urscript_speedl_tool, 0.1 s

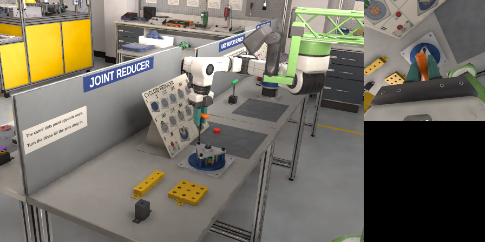R 98 553 1423, 0 100 0, 76 0 64, 21. Base. Camera 1570, 2 36 93, 100 -4 0

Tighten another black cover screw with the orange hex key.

speedl(in_tool([-0.007, 0.006, -0.024, 0.00, 0.00, -0.60]), a=5)
rq_move(254)
set_base([0.000, 0.000, 0.00])
